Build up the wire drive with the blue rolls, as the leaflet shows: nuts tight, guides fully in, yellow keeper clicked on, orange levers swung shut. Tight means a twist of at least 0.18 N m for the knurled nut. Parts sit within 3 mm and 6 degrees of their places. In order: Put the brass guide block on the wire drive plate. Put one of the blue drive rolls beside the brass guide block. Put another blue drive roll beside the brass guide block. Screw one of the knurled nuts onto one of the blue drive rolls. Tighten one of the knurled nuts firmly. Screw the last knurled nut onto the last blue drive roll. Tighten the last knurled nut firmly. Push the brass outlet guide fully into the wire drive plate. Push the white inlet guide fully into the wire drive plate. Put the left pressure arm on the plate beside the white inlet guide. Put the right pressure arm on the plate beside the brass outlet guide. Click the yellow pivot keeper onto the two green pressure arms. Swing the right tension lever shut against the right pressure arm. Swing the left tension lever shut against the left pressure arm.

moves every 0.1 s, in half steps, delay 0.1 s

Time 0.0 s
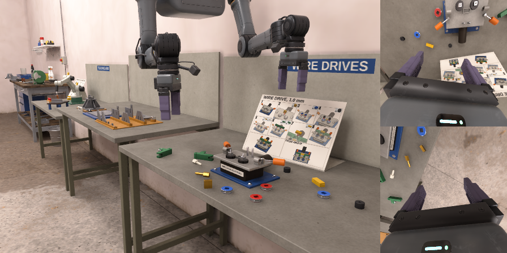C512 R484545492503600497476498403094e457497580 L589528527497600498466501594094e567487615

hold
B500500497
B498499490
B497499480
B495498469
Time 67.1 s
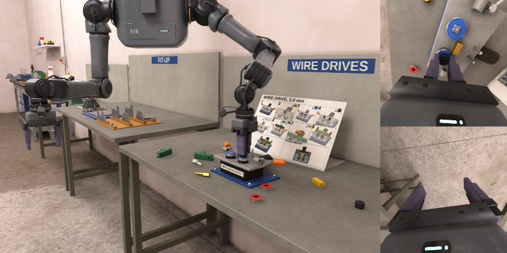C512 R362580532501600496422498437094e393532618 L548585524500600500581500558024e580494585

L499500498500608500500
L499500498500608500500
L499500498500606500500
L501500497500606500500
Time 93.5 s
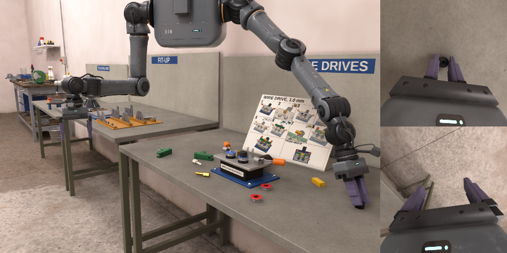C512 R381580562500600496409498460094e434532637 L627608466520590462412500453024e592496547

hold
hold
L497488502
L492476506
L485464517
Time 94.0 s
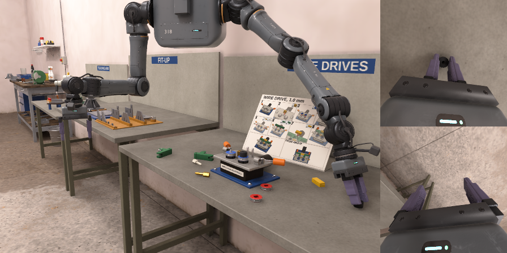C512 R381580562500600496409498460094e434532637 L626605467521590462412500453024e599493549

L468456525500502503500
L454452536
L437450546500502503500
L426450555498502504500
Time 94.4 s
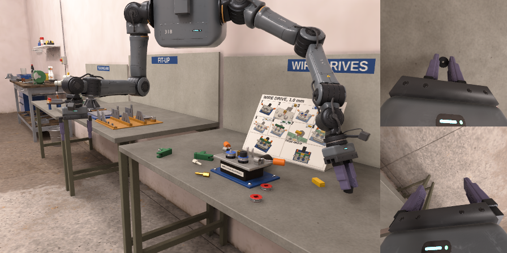C512 R382580562500600496409498460094e434532637 L616594475519590462411499454024e616483558

L420450560499502506500e544452527
L415454563502502506500e533454520
L412458566501502507500
L410462570501502507500
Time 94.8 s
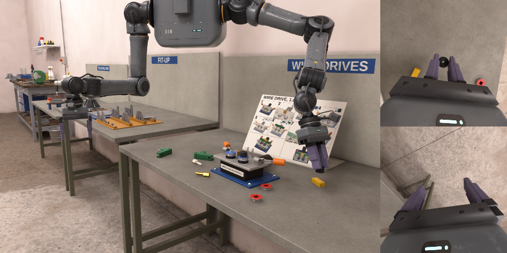C512 R381580562500600496409498460094e434532637 L598584489515591461411495455024e624473564

L408466571503502508500
L407470567503502508500
L406476568502502506500
L406482571502502506500
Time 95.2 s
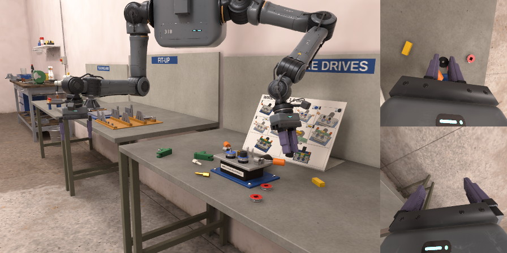C512 R381580562500600496409498460094e434532637 L578577504510592462410491456024e626471565

L407488572
L408492571
L408498571502498496500
L416504565502498493500
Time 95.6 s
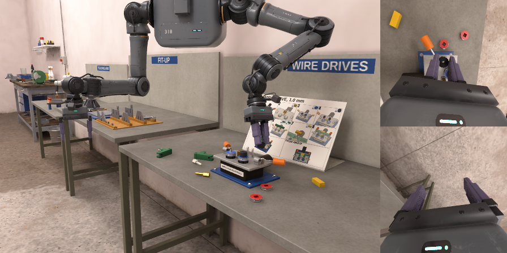C512 R382580562500600496409498460094e434532637 L558575521509592462410491456024e621479563

L435508550501498492500e440568468
L452508540501496492500e434560467
L456508534499496493500e422542449
L457510533499498493500e412508419
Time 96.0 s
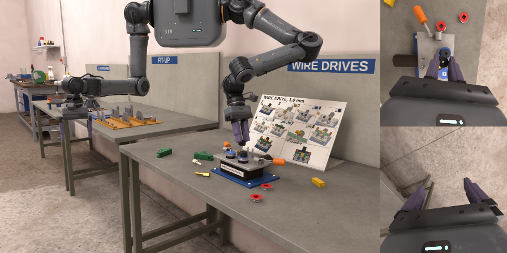C512 R382580562500600496409498460094e434532637 L545576531515592463411496455024e607491555

L470508520501498494500e414470405
L483506513501496494500e417454410
L487506513501496494500e418460427
L489508511501498494500e427468448
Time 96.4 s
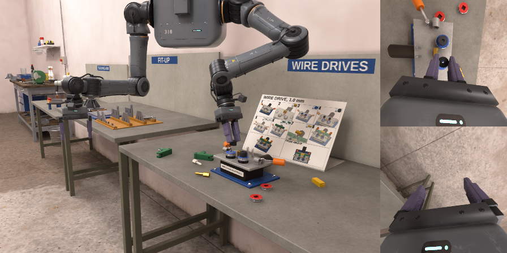C512 R382580562500600496409498460094e434532637 L539577535518591462412498453024e589484536

L493510508e451480470
L498510504e476492488
L501508502e488494494
L500506500e489492493
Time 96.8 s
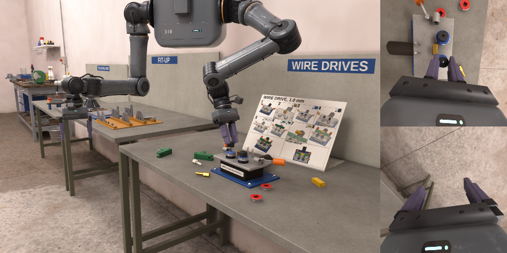C512 R382580562500600496409498460094e434532637 L539579537520590462412500453024e582481532

L499502498500500500500e488490491
Le489490493
hold
hold
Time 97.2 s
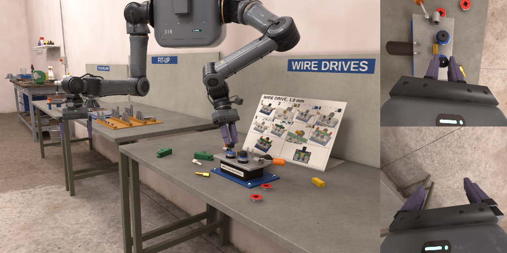C512 R381580562500600496409498460094e434532637 L538580536520590462412500453024e580479531

L500502500
hold
L500504503e489496496
L501506504e484492492
L500508503e485494494
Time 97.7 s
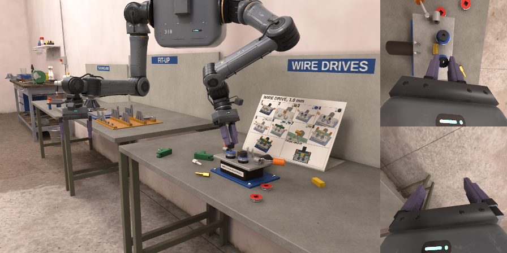C512 R381580562500600496409498460094e434532637 L538580537520590462412500453024e578479530

L498510501e490498497
L500508500
L500508500
L500510500
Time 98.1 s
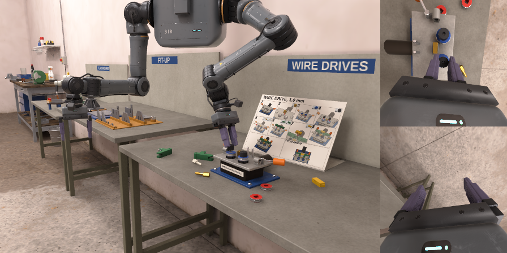C512 R381580562500600496409498460094e434532637 L538582537520591462412500453024e577479529

L500510500
L500508500
L500500500
hold
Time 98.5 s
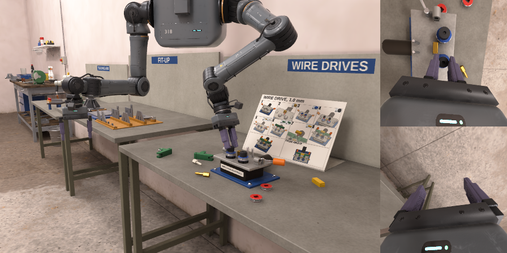C512 R381580562500600496409498460094e434532637 L538584537520590462412500453024e577479530

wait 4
L500500500500500500515
hold
hold
hold
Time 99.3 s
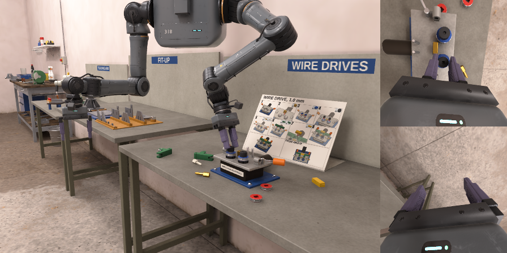C512 R381580562500600496409498460094e434532637 L538584537520590462412500453039e577479530

hold
L500492500
L500484500500498500500
L500478500501488504500
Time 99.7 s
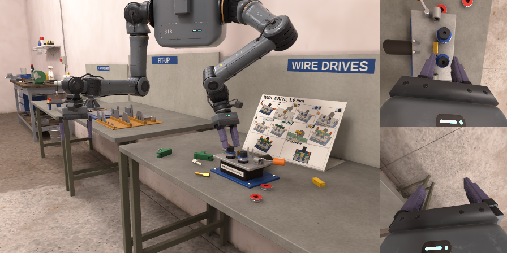C512 R381580562500600496409498460094e434532637 L539582537520591463412500452039e577479529

L500476500503476508503e505480494
L500480500505466509500e499472488
L498488501505456514500e509478495
L500496503505450516500e525488503
